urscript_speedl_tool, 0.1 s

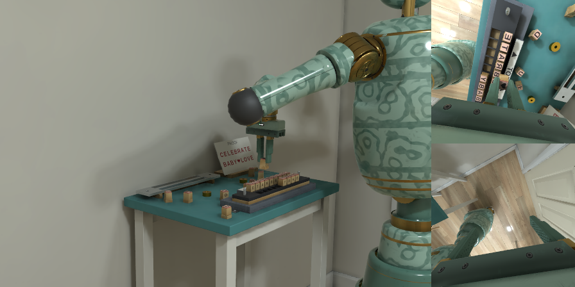R 728 96 2038, 0 100 0, 78 0 62, 110. L 151 319 1583, -1 100 1, -81 -2 59, 17. Base. Camera 438, 0 17 99, 100 -1 0

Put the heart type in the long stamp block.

speedl(in_tool([0.000, 0.000, 0.000, 0.00, 0.00, 0.00]), a=5) # right
rq_move(0) # right
speedl(in_tool([-0.015, -0.120, 0.076, 0.00, 0.00, 0.13]), a=5) # left
rq_move(255) # left
set_base([0.000, 0.000, 0.00])
